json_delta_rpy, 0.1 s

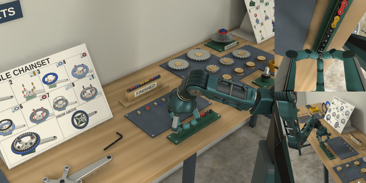R 153 320 34, 0 0 -100, -80 -60 0, 13, tips 0 -15 137, 13 7 137, -13 7 137. Base. Camera -808 364 843, 82 9 -56, 9 -100 -3

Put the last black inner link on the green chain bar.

{"arm": {"position": {"x": -0.2, "y": 0.0, "z": -0.4}, "grip": 0.00}}
